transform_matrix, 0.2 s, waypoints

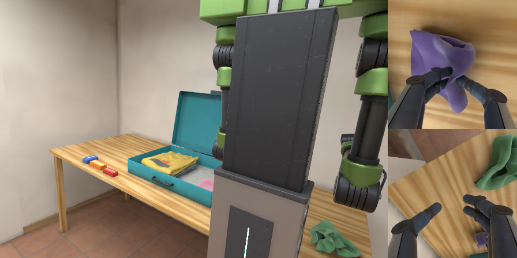R 471 -229 203, 9 0 -100, -94 34 -8, 38, tips 0 -28 146, 12 27 146, -12 27 146. L 438 110 50, 1 12 -99, -2 -99 -12, 4, tips 0 14 142, 12 -7 144, -12 -8 144. Base. Camera -706 -159 636, 80 55 -23, 57 -82 6
right matrix: -0.335 -0.938 0.088 0.471 -0.942 0.337 0.004 -0.229 -0.033 -0.082 -0.996 0.203; gripper: 0.038; thumb: 0.000 -0.028 0.146; index: 0.012 0.027 0.146; middle: -0.012 0.027 0.146
left matrix: 1.000 -0.017 0.008 0.438 -0.018 -0.993 0.118 0.110 0.006 -0.118 -0.993 0.050; gripper: 0.004; thumb: 0.000 0.014 0.142; index: 0.012 -0.007 0.144; middle: -0.012 -0.008 0.144
base: 0.000 0.000 0.000

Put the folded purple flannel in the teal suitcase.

right matrix: -0.335 -0.938 0.088 0.471 -0.942 0.337 0.004 -0.228 -0.033 -0.082 -0.996 0.202; thumb: 0.000 -0.027 0.146
left matrix: 0.998 0.062 0.003 0.439 0.062 -0.996 0.070 0.118 0.008 -0.070 -0.998 0.094; gripper: 0.000; thumb: 0.000 -0.009 0.131; index: 0.012 0.012 0.135; middle: -0.012 0.011 0.135
